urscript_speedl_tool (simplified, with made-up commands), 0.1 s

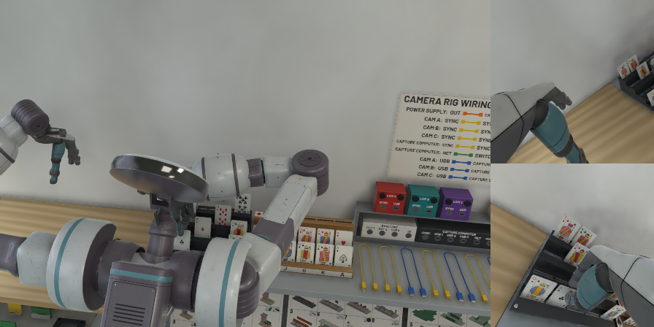R -178 1027 1588, 6 100 -6, 34 4 94, 3, tips 21 41 154, 24 75 155, 9 55 93. L -563 812 1586, 0 100 0, -20 0 -98, 119, tips 21 14 152, 30 -130 154, 6 -130 154. Camera 1117, 2 44 90, 100 -4 0

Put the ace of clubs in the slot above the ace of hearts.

right: speedl(in_tool([0.000, 0.000, 0.000, 0.00, 0.00, 0.00]), a=5)
right: rq_move(248)
right: set_thumb([0.000, 0.000, 0.000])
right: set_index([0.000, 0.000, 0.000])
right: set_middle([0.000, 0.000, 0.000])
left: speedl(in_tool([0.000, 0.000, 0.000, 0.00, 0.00, 0.00]), a=5)
left: rq_move(0)
left: set_thumb([0.000, 0.000, 0.000])
left: set_index([0.000, 0.000, 0.000])
left: set_middle([0.000, 0.000, 0.000])
